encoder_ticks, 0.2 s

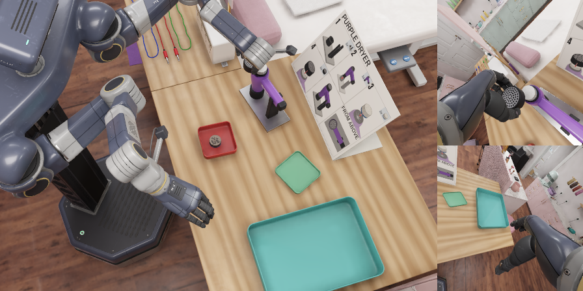R joints -60 94 53 106 -77 -98 -41, 473 -136 391, 0 0 -100, 100 0 0, 96, tips 15 -12 123, 21 106 124, 4 106 125, -13 107 122, -28 104 102. L joints 53 94 -94 79 71 -115 137, 470 424 225, 0 0 -100, 45 -89 0, 52, tips 15 -13 124, 21 -80 125, 4 -80 125, -12 -73 121, -28 -76 109. Torso joints 628. Base. Camera 643 -412 1450, -13 39 -91, 94 34 1
1365,3115,2655,3252,1169,937,1578,96,15,-12,123,21,106,124,4,106,125,-13,107,122,-28,104,102,2654,3120,978,2945,2855,734,3608,52,15,-13,124,21,-80,125,4,-80,125,-12,-73,121,-28,-76,109,628,0,0,2048

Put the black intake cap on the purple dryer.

1365,3117,2653,3251,1167,936,1579,96,15,-12,123,21,106,124,4,106,125,-13,107,122,-28,104,102,2576,3157,905,2753,2969,737,3684,37,16,-25,123,21,-72,124,5,-76,124,-12,-73,121,-28,-76,109,627,0,0,2048
